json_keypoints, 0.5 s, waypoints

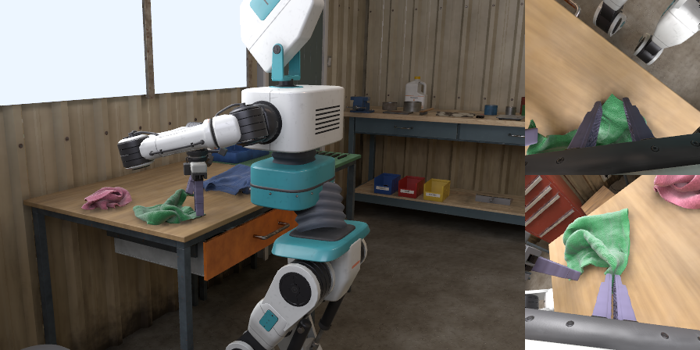R 473 -29 849, -11 63 -77, 75 -45 -48, 5. L 357 64 822, -1 0 -100, -69 72 0, 41. Base. Camera -670 1351 1303, 51 -83 -22, -85 -52 0
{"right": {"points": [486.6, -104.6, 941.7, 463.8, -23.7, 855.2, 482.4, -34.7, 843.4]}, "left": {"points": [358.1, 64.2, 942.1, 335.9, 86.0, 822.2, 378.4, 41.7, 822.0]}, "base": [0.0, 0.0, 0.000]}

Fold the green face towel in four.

{"right": {"points": [486.7, -104.9, 941.5, 465.5, -24.8, 854.2, 480.5, -33.7, 844.6]}, "left": {"points": [357.3, 65.2, 936.7, 336.2, 87.6, 816.7, 378.7, 43.2, 816.6]}}
